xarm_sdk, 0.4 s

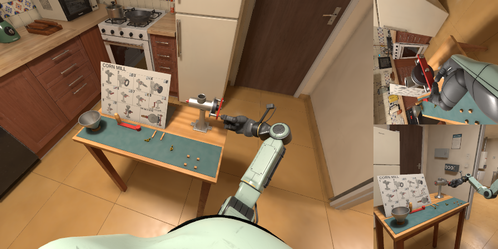R 649 194 163, -26 96 6, 60 22 -77, 5, tips 22 38 129, 24 70 131, 8 54 76, -14 51 67. Base. Head 31 49. Camera 97 41 739, 56 34 -75, 52 -85 0
arm.set_servo_cartesian([649.5, 194.1, 162.7, -85.3, -39.7, 12.4])
arm.set_gripper_position(36)
arm.move_thumb(22.2, 37.6, 129.0)
arm.move_index(24.2, 69.5, 131.2)
arm.move_middle(8.3, 53.8, 75.8)
arm.move_ring(-14.2, 51.3, 67.5)
base.move(0.0, 0.0, 0.0)
head.move(31.5, 48.8)

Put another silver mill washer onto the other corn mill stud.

arm.set_servo_cartesian([647.8, 202.3, 162.2, -85.4, -39.7, 12.4])
arm.set_gripper_position(0)
arm.move_thumb(22.8, 43.6, 126.6)
arm.move_index(25.2, 63.9, 127.6)
arm.move_middle(8.3, 53.9, 76.3)
arm.move_ring(-14.3, 51.4, 67.4)
head.move(31.3, 48.8)
